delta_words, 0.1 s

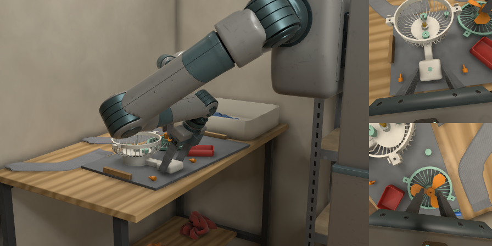R -64 498 1826, 0 100 0, -37 0 93, 44. L -45 536 1530, -40 86 30, 60 0 80, 72. Base. Camera 569, 0 25 97, 100 0 0

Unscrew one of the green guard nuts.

R left 1 up 38 cw 19 L away 1 tipaway 0 close 10 B500500500
